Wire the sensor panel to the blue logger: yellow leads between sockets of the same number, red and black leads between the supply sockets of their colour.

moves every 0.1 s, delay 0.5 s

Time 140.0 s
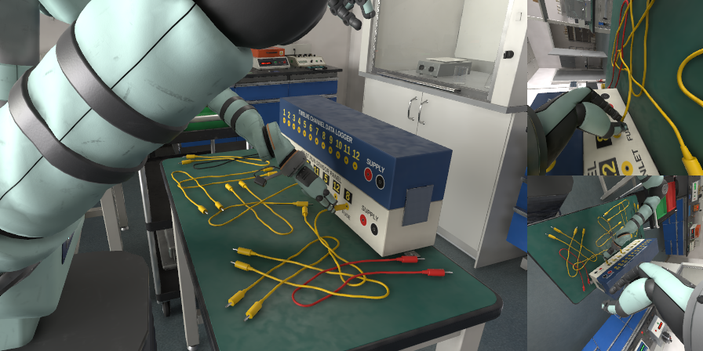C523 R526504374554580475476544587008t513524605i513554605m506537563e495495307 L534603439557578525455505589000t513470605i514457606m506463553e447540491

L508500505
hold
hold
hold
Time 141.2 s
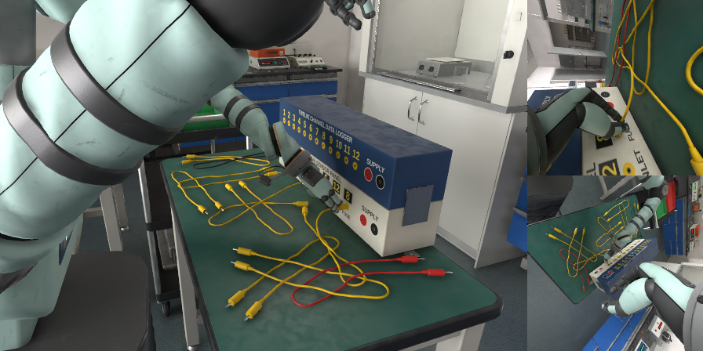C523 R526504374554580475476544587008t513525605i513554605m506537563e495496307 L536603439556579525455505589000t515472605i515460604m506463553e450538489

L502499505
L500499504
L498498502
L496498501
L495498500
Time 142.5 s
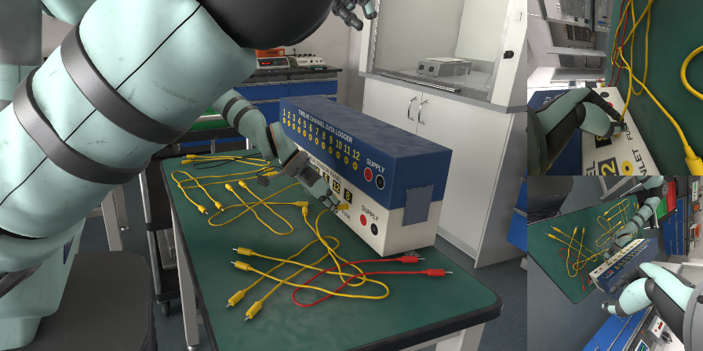C523 R527504374554580475476544587008t513525605i513554605m506537563e495495307 L535604439557578525454504589000t512470605i514458605m506463553e448539491

Li499493500m500500502
Lt500502500i499498500m500500502
Lm500500501
Li500501500
hold
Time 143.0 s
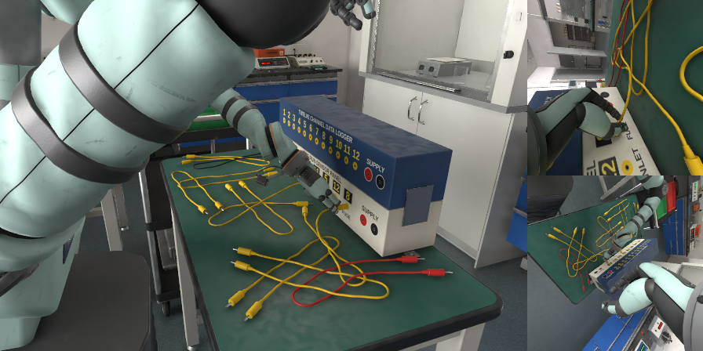C523 R526504374554580475476544587008t513525605i513554605m506537563e495495307 L535603439557578525454504589002t513472604i514452605m506463558e448539491

Lt500499500
hold
L498497499
L497493498
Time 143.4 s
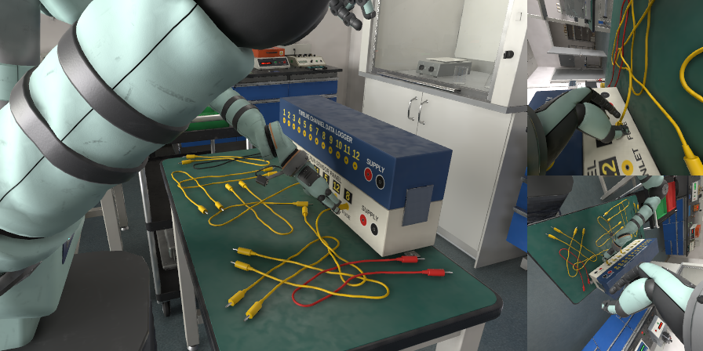C523 R526504374554580475476544587008t513525605i513554605m506537563e495495307 L535603439557578525454504589008t512476604i513446605m506464562e448539491

L495488497
L492483496500499500500
L491480497500496500500
L491479499500492500500
L492481502501489500500
L494485505502486500500
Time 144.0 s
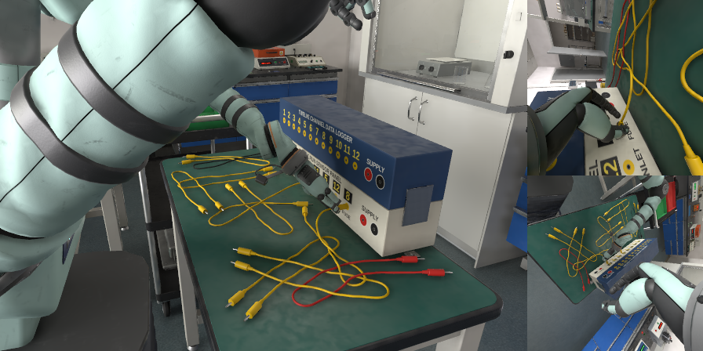C523 R526504374554580475476544587008t513525605i513554605m506537563e495495307 L534602439557578525454504589007t513475604i513446605m506464562e447538491

L493489508502484501500
L492493510501483501500
L492496511501482500500
L491498512502483500500
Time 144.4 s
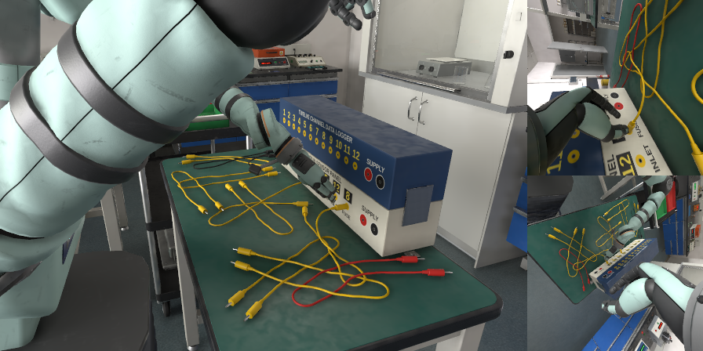C523 R526504374554580475476544587008t513525605i513554605m506537563e495495307 L531595438555578529449505586007t513475604i513446605m506464562e444535492

L491501512502483500500
L492503510501483500500
L494506508501483501500
L495510506501483501500
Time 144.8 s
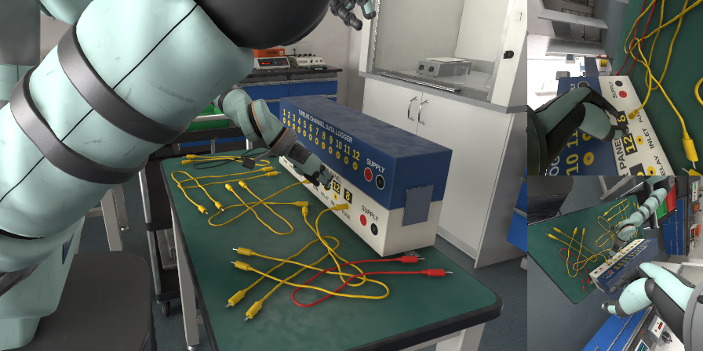C523 R526504374554580475476544587008t513525605i513554605m506537563e495495307 L528590443546578542430502571007t513475604i513446605m506464562e444534492

L496513505502482501500e518505490
L497514504502482501500
L497514503501484501500
L497513503501485501500
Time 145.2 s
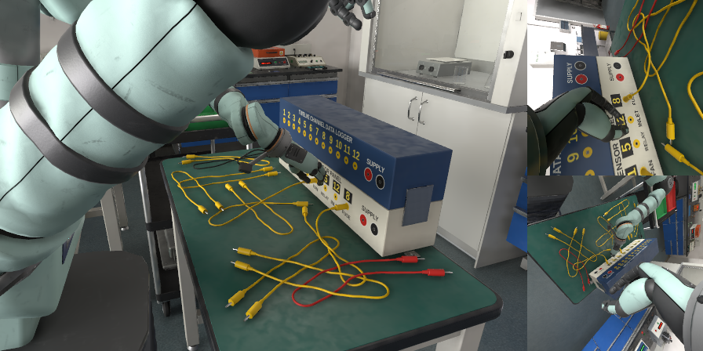C523 R526504374554580475476544587008t513525605i513554605m506537563e495495307 L524591449533577554414502551007t513475604i513446605m506464562e445535492

L498511503501488501500
L498507502501492500500
L498503501500495500500
hold
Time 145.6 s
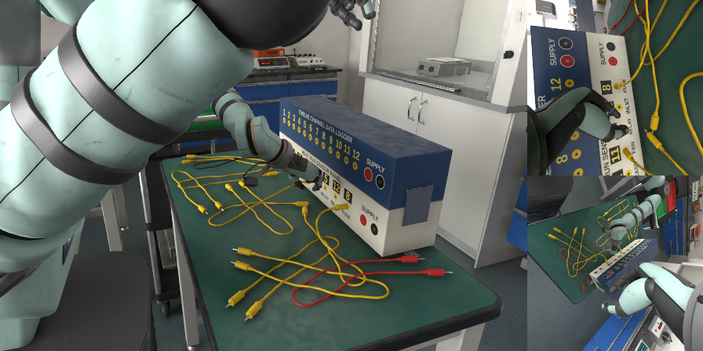C523 R526504374554580475476544587008t513525605i513554605m506537563e495496307 L522597452516577562403499526007t513475604i513446605m506464562e452537488

hold
hold
L499503499
L499508499
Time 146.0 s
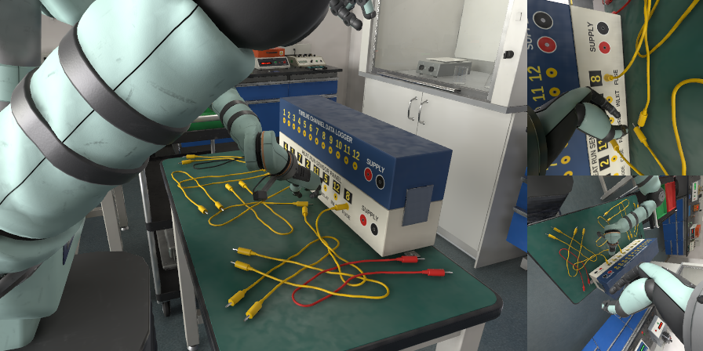C523 R526504374554580475476544587008t513525605i513554605m506537563e495495307 L521602453504576565400498508007t513475604i513446605m506464562e457540484

L499514500
L500517500
L499517500
L499514500
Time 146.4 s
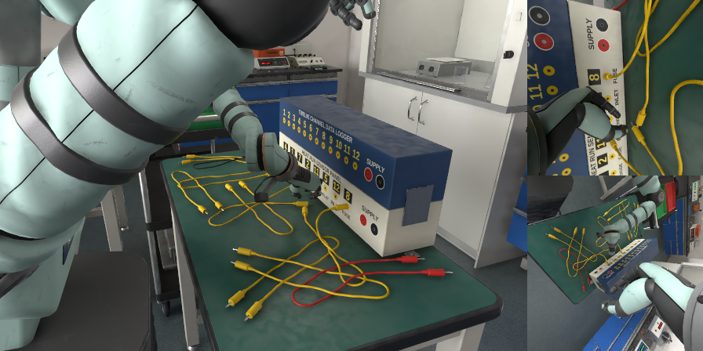C523 R526504374554580475476544587008t513525605i513554605m506537563e495495307 L521603453502576565400498506007t513475604i513446605m506464562e457541484

L499509499
L499504499
hold
hold
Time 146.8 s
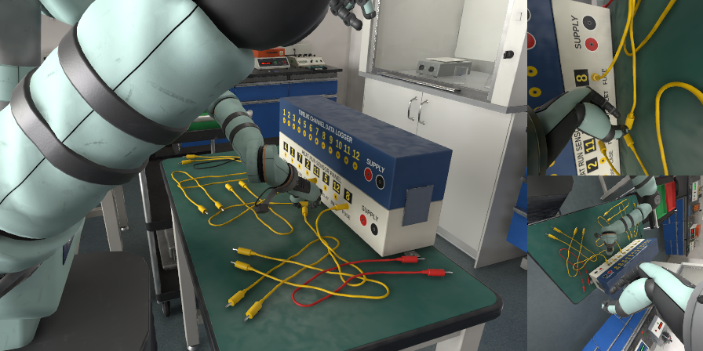C523 R526504374554580475476544587008t513524605i513554605m506537563e495496307 L521610454502576565400498506007t513475604i513446605m506464562e458545483

hold
Lt500497500i500502500
Lt500495500i500504500
Li500505500
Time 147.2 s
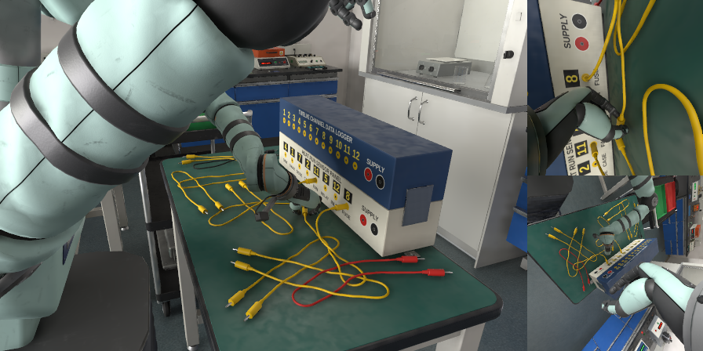C523 R526504374554580475476544587008t513525605i513554605m506537563e495495307 L521614454502576565400498506007t513475604i513446605m506464562e458548483

Lt500495500i501505500
Lt500495500i501507500
Lt501498499i501505498
Lt501492497i502511496m500500499
Lt502486494i503517493m500500497
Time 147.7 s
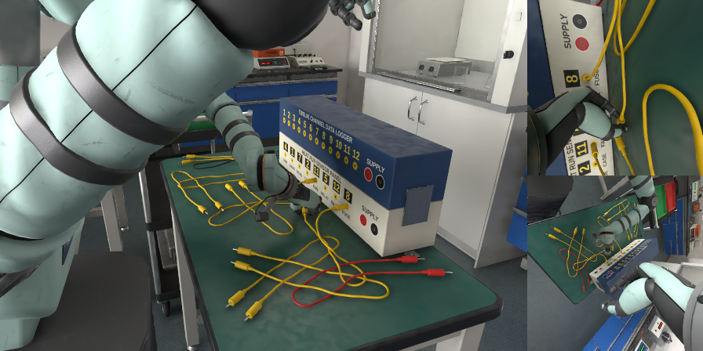C523 R526504374554580475476544587008t513525605i513554605m506537563e495496307 L521614454503576565400498506004t513472604i513447606m506464562e458548483

Lt502484494i503517493
Li503517493m500500497
Lm500500497
Li503517494
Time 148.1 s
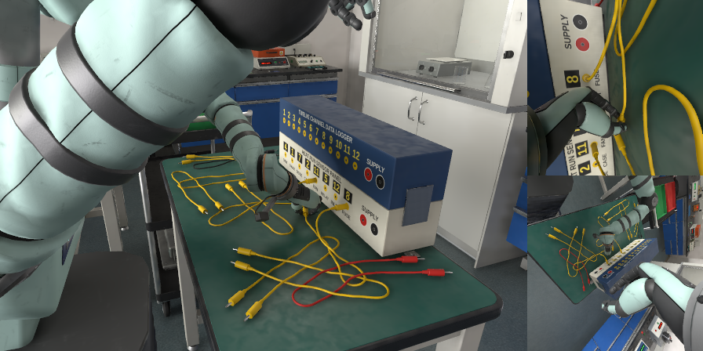C523 R526504374554580475476544587008t513525605i513554605m506537563e495496307 L521614453503576565400499506002t513470605i513448606m506464562e458548483

Lm500500497
Lt502482493i504519492
L498497500t502479490i504523489m500500497
L498494499t503478490i502524489
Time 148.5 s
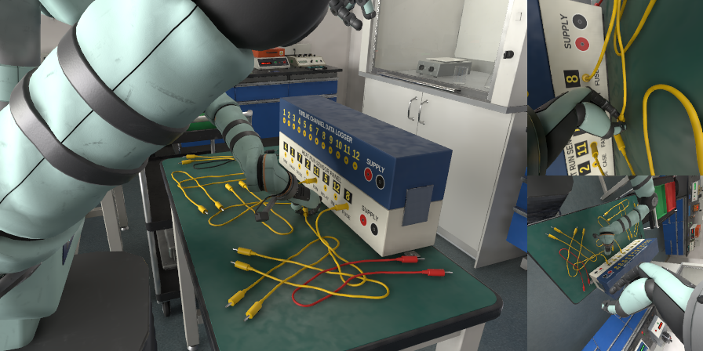C523 R526504374554580475476544587008t513525605i513554605m506537563e495496307 L521614454503576565400498506000t513469604i513449605m506464559e458548483

L499488500m500499498e500490500
L499478500500501500500t508482493i500520491
L497475500500503500500t508489496i501514494
L495474501500506500500t507491497i501512496m500499499
L494476503500511499500t504490497
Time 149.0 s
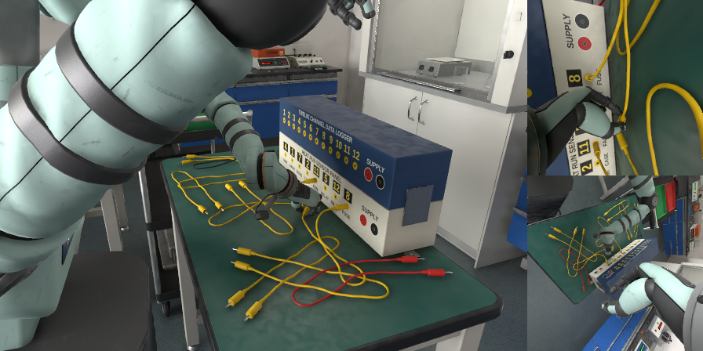C523 R526504374554580475476544587008t513524605i513554605m506537563e495495307 L521613454503576565400499506000t511468604i520451605m506464555e458547483

L493478504500514499500t501489496i501511496
L492480505500516499500t499489496
L491481505500517499500
L490480505499517499500t499487496i503514495
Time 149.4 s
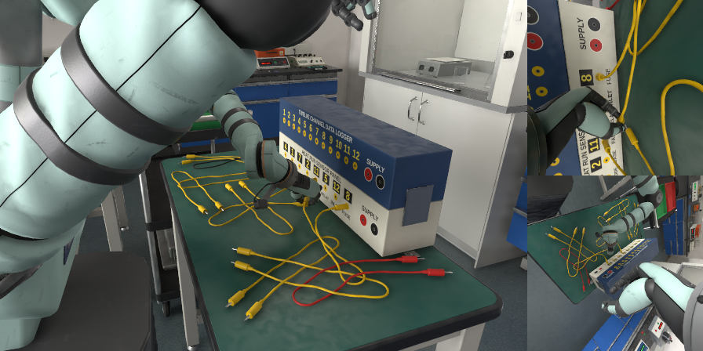C523 R527504374554580475476544587008t513524605i513554605m506537563e495495307 L521606454504576564400498508000t510469604i514450605m506463553e457542484

L491480505499518499500t499489496i502512495
L491480505500518499500t499487496i502514495
L491481506500517500500t500485494i502516493
L492481506499517500500t500482493i503519492
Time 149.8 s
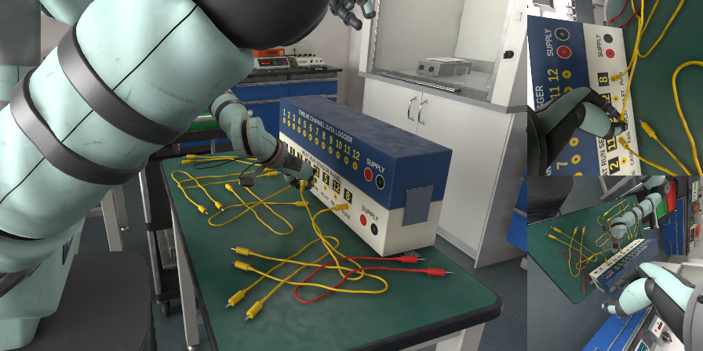C523 R526504374554580475476544587008t513525605i513554605m506537563e495495307 L519596455518576562404500528001t513470604i513450605m506462552e447536491

L493481506499518499500t500484494i503517493
L493481506499518499500t501483493i501518492
L493482506499518500500t505482493i497518492
L495482506499518500500t507485495i498516493
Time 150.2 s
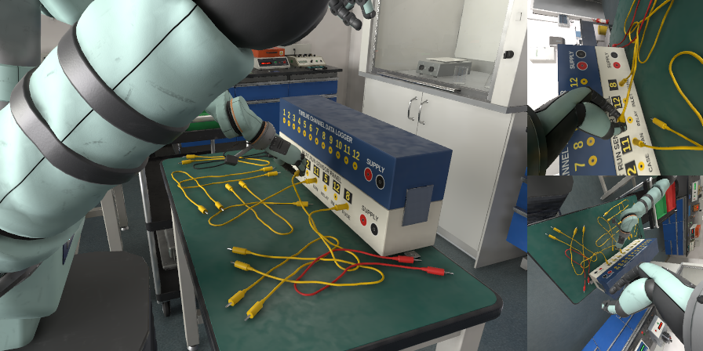C523 R526504374554580475476544587008t513525605i513554605m506537563e495495307 L515588458535576555415501553001t512470604i513450605m506462552e432531497

L497483507499518499500t508485494i495516492
L499485508500517499500t510487495i498517492
L501488507500515499500t510493499i498511496
L505495506499512499500t507496499i492506497
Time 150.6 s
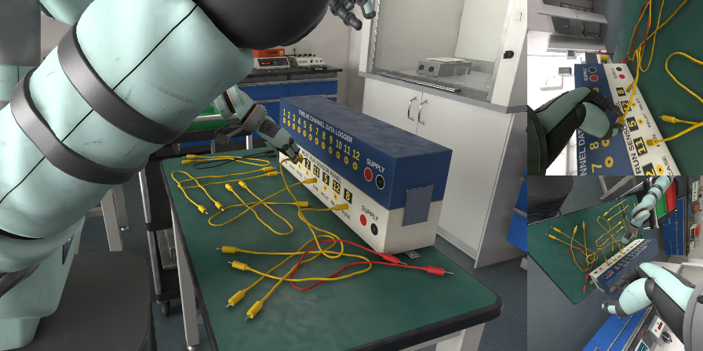C523 R526504374554580475476544587008t513525605i513554605m506537563e495496307 L513580460549576542432502574000t507468603i518451605m506462552e418527500

L509501506499508500500i493508497
L511506505500504500500t506492498i498511496e516502499
L512508503
L509507502t502489497
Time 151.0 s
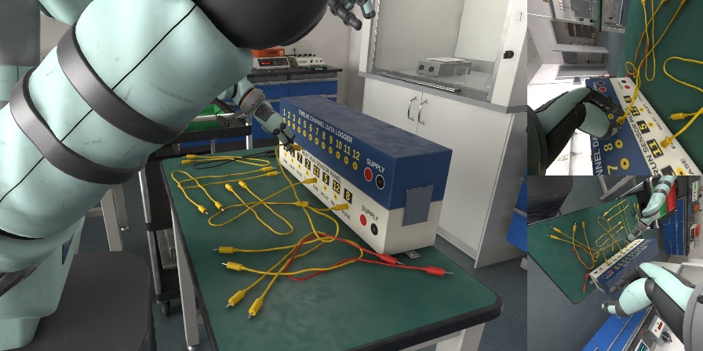C523 R526504374554580475476544587008t513525605i513554605m506537563e495496307 L512573464558576527454504589000t506464602i523454605m506462552e411524500

L505504501t500489496
hold
L499499499
L499499498
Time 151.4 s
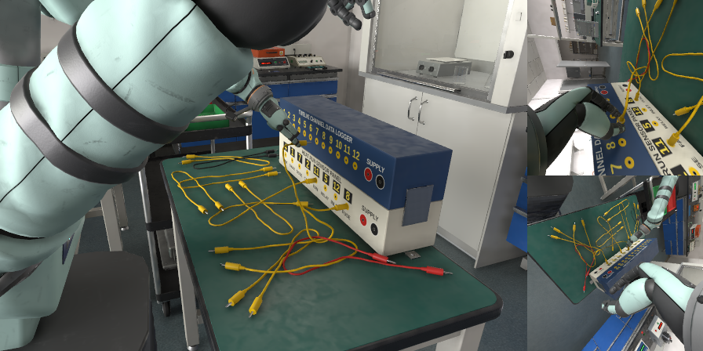C523 R526504374554580475476544587008t513525605i513554605m506537563e495496307 L516574466562576518465505594001t509470604i514450606m506462552e414525500

Lt501490497
hold
L502499499500497500500
L504498500500493500500
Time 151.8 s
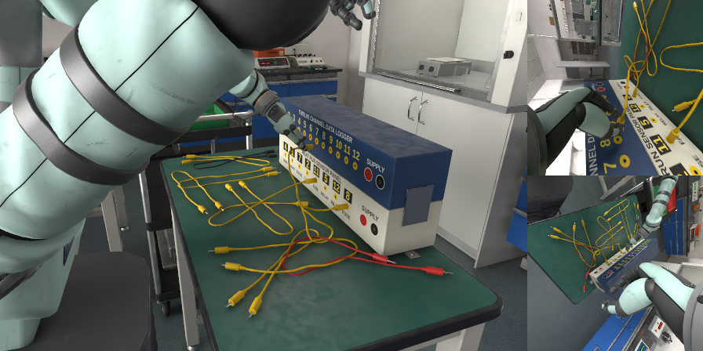C523 R526504374554580475476544587008t513525605i513554605m506537563e495496307 L519577468562576519466505594001t508470604i514450606m506462552e417526500

L506498500500491501500
L507498500500490501500
L507498501500493500500
L506498501
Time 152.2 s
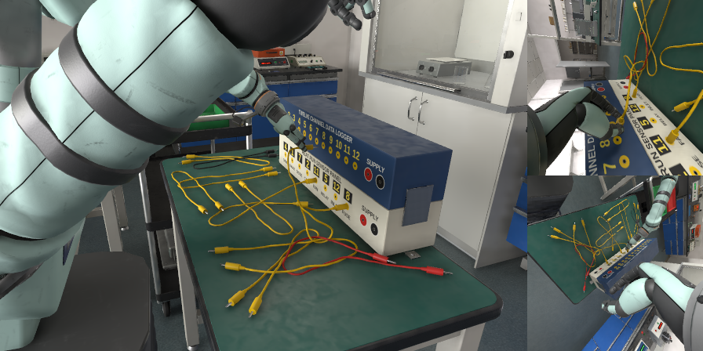C523 R526504374554580475476544587008t513524605i513554605m506537563e495496307 L519577467562576519465505594001t506469604i514451606m506462552e417526500

L505498501
L503498500t503488496i502511496
L503499500t502485495i502513495
Lt502482493i502515493
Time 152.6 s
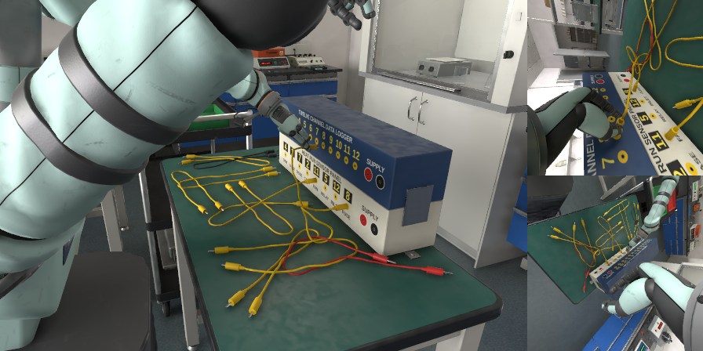C523 R526504374554580475476544587008t513524605i513554605m506537563e495496307 L522577468558577526454505589000t506469604i514451605m506462552e419524499

Lt502480492i501516493
Lt504478491i501517492
Lt508478490i502518491
Lt516481493i503517491
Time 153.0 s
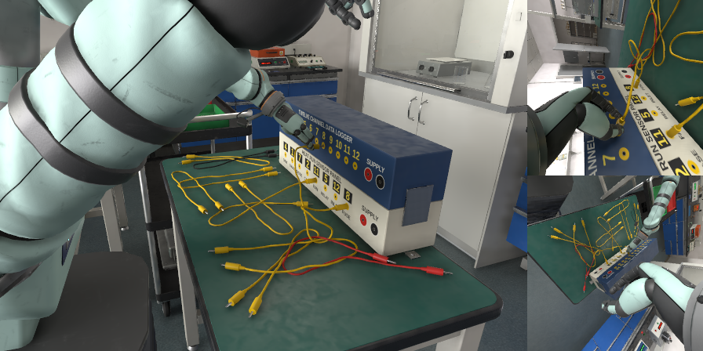C523 R526503374554580475476544587008t513525605i513554605m506537563e495496307 L523577469558577527452505587001t506470604i514452605m506462552e421524498

Lt515489497i500512494
Lt508497500i500501500
Lt506495499i500502500
Lt504512507i497486508m499502510
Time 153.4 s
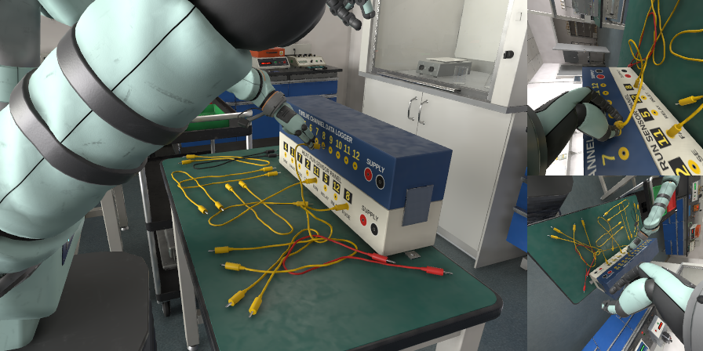C523 R526504374554580475476544587008t513524605i513554605m506537563e495496307 L524577469558577527452505587000t498466601i514456604m506462552e422524498

L499498498t504511506i498488507
L498498498t504509505i498491505
L496498497t505507504
L495498497t505508503i499495503
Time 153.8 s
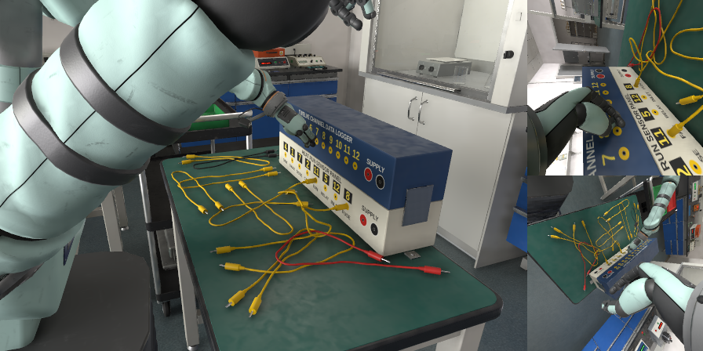C523 R526504374554580475476544587008t513524605i513554605m506537563e495496307 L524577469558577527452505588000t508453598i517469598m506462552e422524498

Lt505505502i500497502m500500498
hold
Li500495502
Lt504504502m501500500
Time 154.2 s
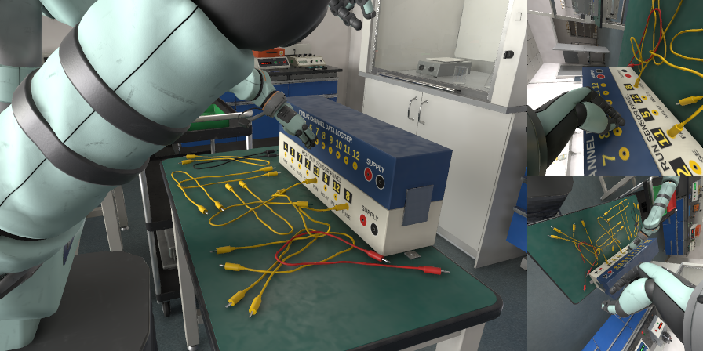C523 R526504374554580475476544587008t513525605i513554605m506537563e495496307 L524577469558577527452505588000t507456600i516465602m505464561e421524498

Lm500500501
Li501496501m500500501
Lm500500501
Lt503502501i501498501
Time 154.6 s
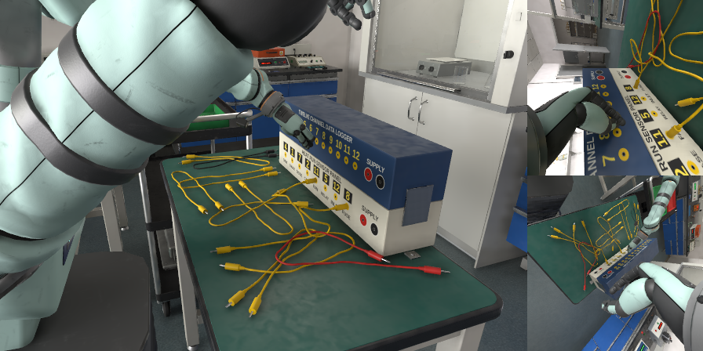C523 R526504374554580475476544587008t513525605i513554605m506537563e495496307 L523577469558577527452505588000t507458601i516465603m505463560e421524498

Lt503503501i501497502
Lt502508502i500492503
Lt502515502i499486503m500500501
Lt502517502i499484503
Li499485502m500500501
